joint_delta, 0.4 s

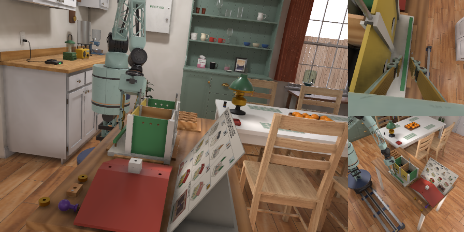R joints 67 50 107 90 -10 -68, 318 -832 57, -1 -42 -91, -100 1 0, 28. Torso joints 163. Base. Camera 594 -2062 496, -4 96 -28, 99 8 11

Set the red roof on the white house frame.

R499464505677495322500 B500500500
